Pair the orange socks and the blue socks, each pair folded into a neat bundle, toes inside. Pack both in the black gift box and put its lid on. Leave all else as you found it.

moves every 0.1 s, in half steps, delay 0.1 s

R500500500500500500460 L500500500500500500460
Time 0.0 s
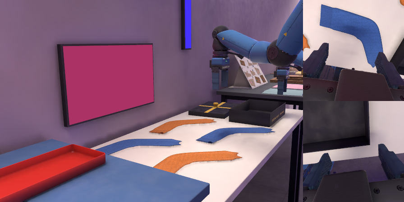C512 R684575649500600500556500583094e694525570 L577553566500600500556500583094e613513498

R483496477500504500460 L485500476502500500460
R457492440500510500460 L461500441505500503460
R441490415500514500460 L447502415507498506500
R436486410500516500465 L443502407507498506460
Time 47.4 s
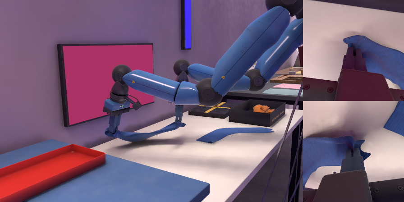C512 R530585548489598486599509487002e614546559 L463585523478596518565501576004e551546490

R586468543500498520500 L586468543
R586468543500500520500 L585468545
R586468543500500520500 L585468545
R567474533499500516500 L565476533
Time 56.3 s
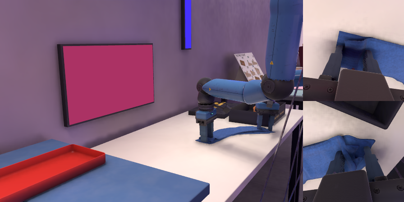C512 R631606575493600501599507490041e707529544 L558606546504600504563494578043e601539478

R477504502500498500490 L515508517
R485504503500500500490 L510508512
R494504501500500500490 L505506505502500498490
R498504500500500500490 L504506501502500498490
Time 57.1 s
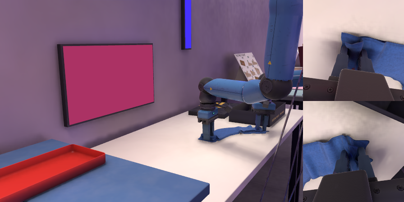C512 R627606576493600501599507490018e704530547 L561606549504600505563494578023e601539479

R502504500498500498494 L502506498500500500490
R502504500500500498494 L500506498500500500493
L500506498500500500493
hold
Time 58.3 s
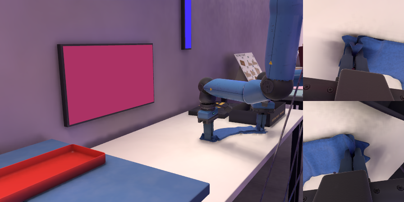C512 R626604575496600501600504492007e703531548 L561606549506600508562490577009e601539478

R452446493499490484500 L500492500514500488500
R443448491501486484500 L500490500514500488500
R435456488503482486500 L500488500512500490500
R429472487502480488500 L500492500507500495500
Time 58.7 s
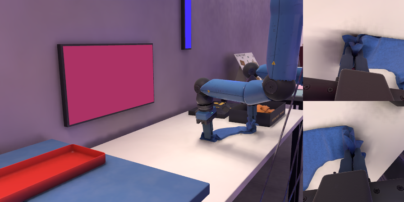C512 R615593574507600501600493501007e691536555 L561604549515597518561477576009e602539476

R425486488502480488500
R425504490503480486500
R429518489503480484500
R437526488501484484500
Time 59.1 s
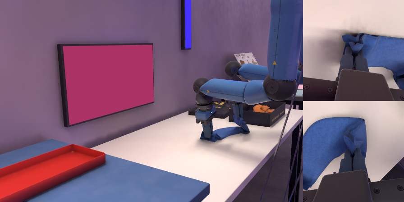C512 R599591571517598505597482516007e671539560 L561603549516597520561474575009e602539476

R445530492503486484500
R454530493503488486500 L500500500
R463530493500492488500
R471526494500494490500
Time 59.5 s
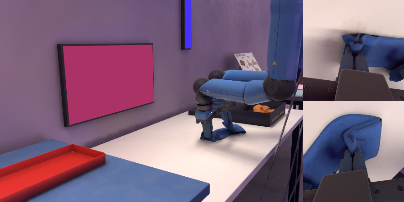C512 R587598570528596509592471525006e652537561 L561603549516597520561475575009e602539476

R476522496501494492500
R486512497
hold
hold
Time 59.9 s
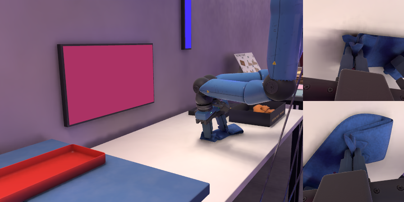C512 R583602569533594510590466528006e643535561 L561603549516597520561475575009e602539476

R502500500
hold
hold
hold
hold
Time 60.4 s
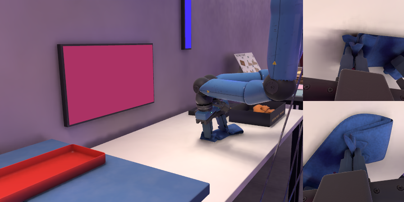C512 R583602569532594510590466527006e643535561 L561603549516597520561475575009e602539476

R500500500500500500539
hold
hold
hold
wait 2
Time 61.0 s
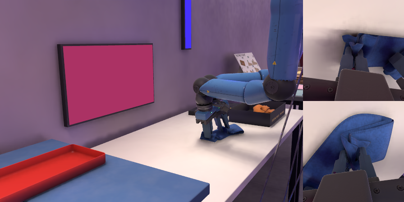C512 R583602569532594510590466527032e643535561 L561603549516597520561475575009e602539476

hold
hold
R500492500497500506500
R496476499492500519500
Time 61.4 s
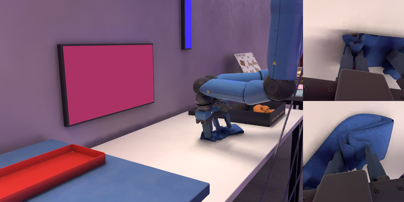C512 R583601569532594510590467528045e643535561 L561603549516597520561475575009e602539476

R492464499490500531500 L504494503498502502500
R494460499489500535500 L513478509488506510500
R503460507490496533500 L521464516480508519500
R514464523491488525500 L526460521475510522500
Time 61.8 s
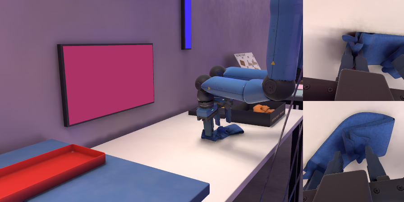C512 R582594569510599503595490530045e654538562 L563600550512598514564482575009e602539476

R529468540495480515500 L530458524478512520500
R546476560497472507500 L537458529483518515500
R560480572500466502500 L546460537488524510500
R567482578500464498500 L555466543493530507500
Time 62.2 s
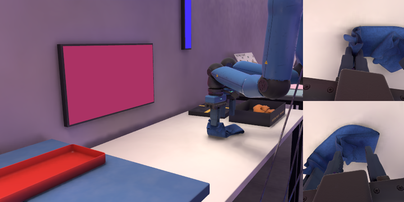C512 R590587579499600499589501546045e666539561 L570591556498600499573502568009e600538482

R566482580502462498500 L560478548495532507500
R566482580502462498500 L562498548495532507500
R566482580500462498500 L560516548497532506500
R566482580500464498500 L553528543497528504500
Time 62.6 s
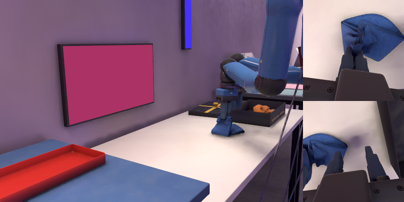C512 R604583596499600499572501569045e673539558 L583588566491600495587510548008e601538489

R566484580502464498500 L544534535497524504500
R564482579502462498500 L537534529500518502500
R554484567502468498500 L532532524500512502500
R530492536500484498500 L525530519500510502500
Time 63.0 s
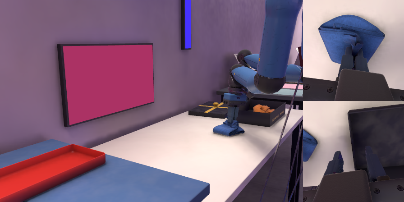C512 R618579613499600499551501586045e673539556 L593596574488599495593513533008e602536496

R508498512500496498500 L518522514500508500500
R500500502 L507510505
hold
hold
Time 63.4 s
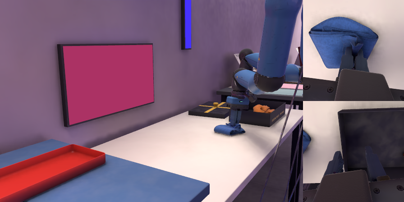C512 R621579616499600499547501588045e671539557 L596599576487599495595514529008e603536499

hold
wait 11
R500500500500500500540 L500500500500500500537
R500500500500500500540
R500500500500500500540
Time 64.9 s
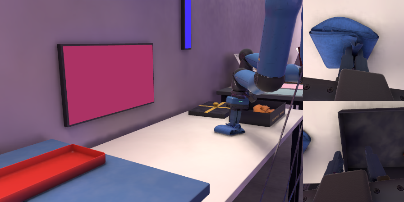C512 R621579616500600500547501588045e671539557 L596599576487599496595513529008e603536499

R500500500500500500540
R500500500500500500538
hold
hold
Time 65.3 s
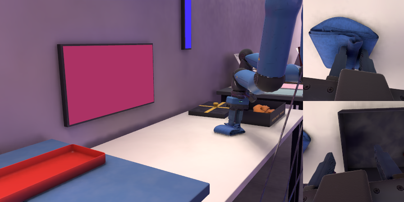C512 R621579616500600500547501588085e671539557 L596599576487599496595513529035e603536499

hold
L500498500
L500480500
L500458500
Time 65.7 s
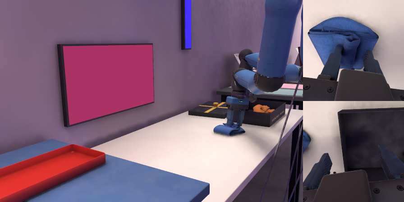C512 R621579616500600500547501588094e671539557 L596599576487599496595513529045e603536499

L492442490502496500500
R500498498500498500500 L477438479502492500500
R490500478500488500500 L458450464502482498500
R476504455500474500500 L441466448505474495500
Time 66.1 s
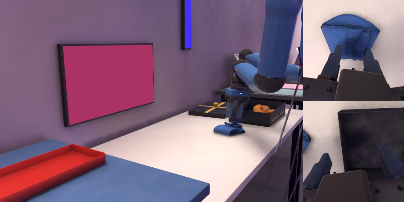C512 R621579616500600499546501589094e671539557 L594588574487599497594513532045e603536496

R470508441500468500500 L432478438505470495500
R469508439500466500500 L430482438505470495500
R468508441500466500500 L430482440507470497500
R470508441500466500500 L430480440507470497500
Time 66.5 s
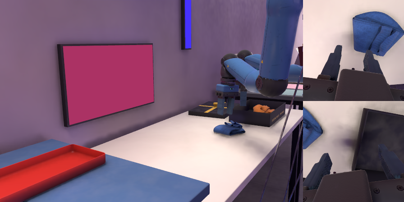C512 R615580605500600500526500597094e675538555 L580582562492600499585508552045e601538486

R470506441500466502500 L430480440505470497500
R470506441500466502500 L430482440505470495500
R470508441498466500500 L428482439505470495500
R470508441498466500500 L430482442505470497500
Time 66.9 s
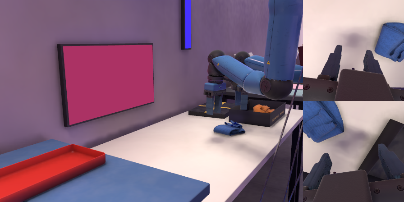C512 R608582592500600500500500600094e678538556 L564578549496600502571502570045e601539478

R468506441500466500500 L455488461504480499500
R470506443500466500500 L483494484
R480504464498478502500
R492502486498492502500
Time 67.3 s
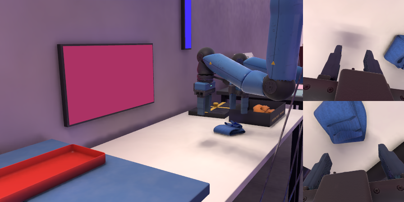C512 R601583579501600501474500597094e677538558 L554575540498600505560497580045e602539476

L502500502
hold
R498500500
R479518492
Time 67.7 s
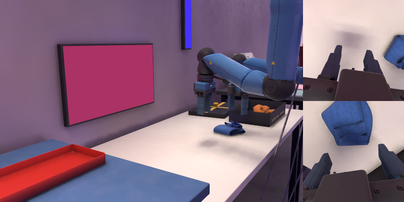C512 R600584577500600500470500596094e676538559 L554575541497600505561498580045e602539477

R452542485
R450556484
R462560487
R481556492
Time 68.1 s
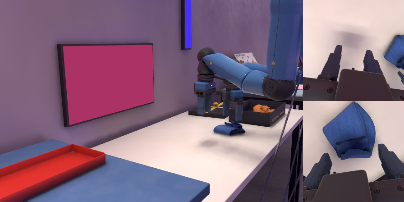C512 R592592575500600500470500596094e670539560 L554575540497600505561498580045e602539476

R493550497
R500544500
R502536500
R500520500
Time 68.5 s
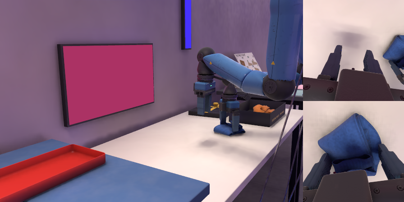C512 R589603574500600500471500596094e668539561 L554575541497600505561498579045e602539477

R500506500
hold
hold
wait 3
R502504500502500500460
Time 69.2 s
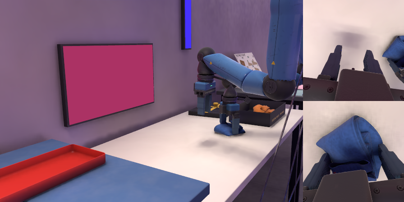C512 R589605574500600499470501595094e668539561 L554575540497600505561498579045e602539477

R502504500502500500460
R502504502502500498460
hold
hold
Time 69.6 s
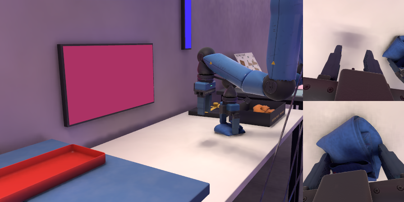C512 R589605574500600498470501595086e668539561 L554575540497600505561498579045e602539477

R502504502502502500460
R502504502502502500490
R502504502502500498490
R502504500502500498490
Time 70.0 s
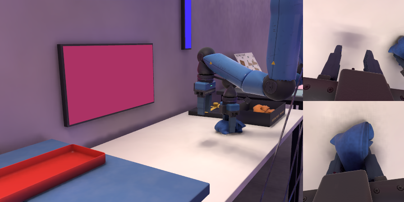C512 R589605574500600499471501596040e668539561 L554575540497600505561498579045e602539476

R502504500502500500490
R500502500502500500490
R500500500500500500490
R502500500500500500490
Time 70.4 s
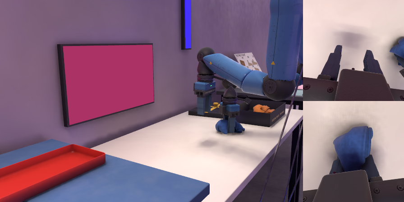C512 R589606574500600500471500596031e668539561 L554575541497600505561498579045e602539477

R502500500500500500490
R500500500500500500490
R500500500500500500490
R500500500500500500490
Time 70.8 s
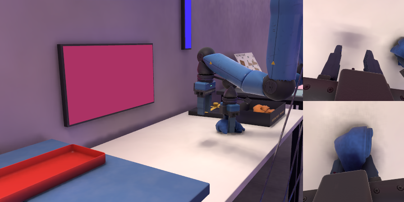C512 R590606574500600500471500596024e668539561 L554575541497600505561498579045e602539477

R500500500500500500490
R500500500500500500490
R500500500500500500490
R500500500500500500490
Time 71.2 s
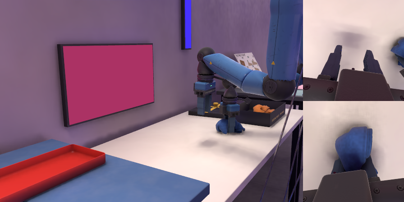C512 R590606574500600500471500596026e668539561 L554575540497600505561498579045e602539477

R500500500500500500490
R500500500500500500490
R500502500500500500490
R500502500500500500490
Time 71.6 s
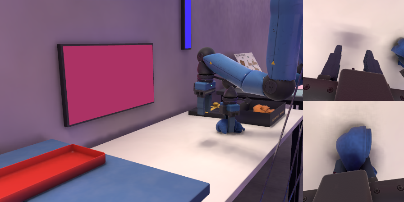C512 R590606574500600500471500596022e668539561 L554575541497600505561498579045e602539477

R500500500500500500490
R500500500500500500490
R500500500500500500490
R500498500
R502480502
R506456503
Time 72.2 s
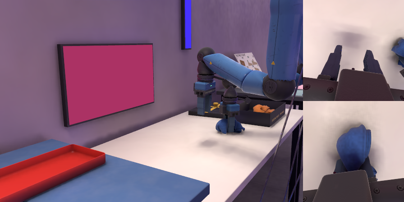C512 R590605574500600500471500596020e668539561 L554575541497600505561498579045e602539477

R509434508
R513418515
R525412527
R537418540
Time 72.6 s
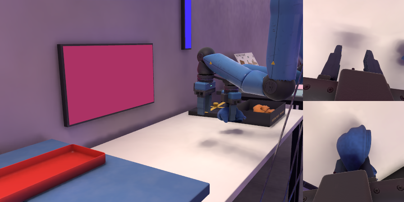C512 R592590576499600500471500596020e670539560 L554575540497600505561498579045e602539477

R546440549500508498500
R549462554500518498500
R551480554500528498500
R551492552500534498500
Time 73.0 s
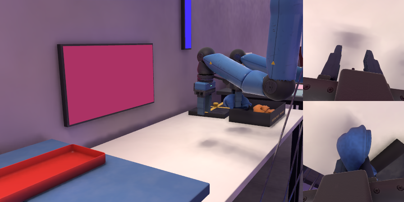C512 R602578587499600499479500598020e674539559 L554575541497600505561498579045e602539477

R549498554500538500500
R551500554500538500500
R550500556502538498500
R550500556502538498500
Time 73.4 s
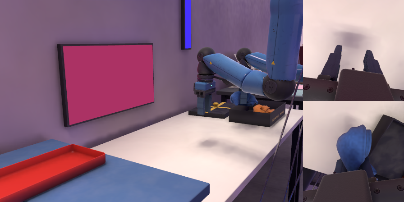C512 R613577599499600499507501600019e677538555 L554575541497600505561498579045e602539477

R553500555500538498500
R553500555500538500500
R551500554500538500500
R549502554500538498500
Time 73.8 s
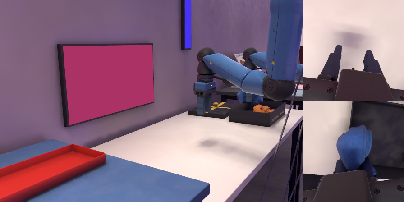C512 R625577611499600499535501594019e676538552 L554575541497600505561498579045e602539477

R544508549500536498500
R539516542502534498500
R531538532502524498500
R522562525500512500500
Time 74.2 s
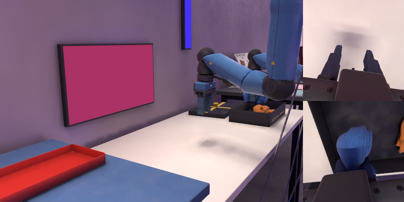C512 R634580621500600500557500582019e673538553 L554575541497600505561498579045e602539477

R512570512
R503568505
R500560500
R500552500
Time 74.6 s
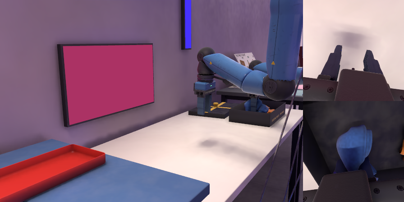C512 R636596623500600499560501580019e673538552 L554575541497600505561498579045e602539477

R500542500
R500532500
R500518500
hold
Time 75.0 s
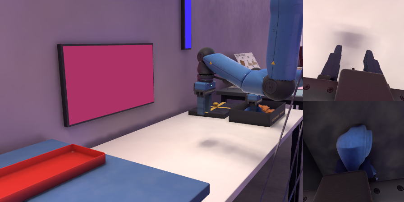C512 R636604623500600500559501580019e673538552 L554575541497600505561498579045e602539477

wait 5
R500500498500500500540
R500500498500500500540
R500500500500502500540
R500500500500502500540
